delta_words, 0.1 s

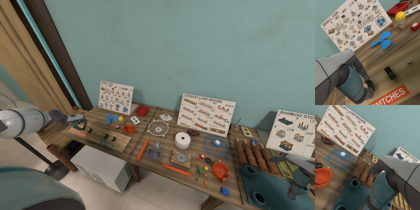R 554 530 187, 1 100 0, 34 0 94, 119, tips 21 -14 152, 30 130 154, 6 130 154. L -660 704 626, -6 100 5, -33 3 -94, 12, tips 22 -36 153, 23 -81 154, 9 -56 78. Base. Camera 1551, 0 60 80, 100 0 0

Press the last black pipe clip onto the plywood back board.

R right 0t500500500i500500500m500500500 L down 3 away 1 tipaway 0 close 12t502487496i502512497m500500500 B500500500
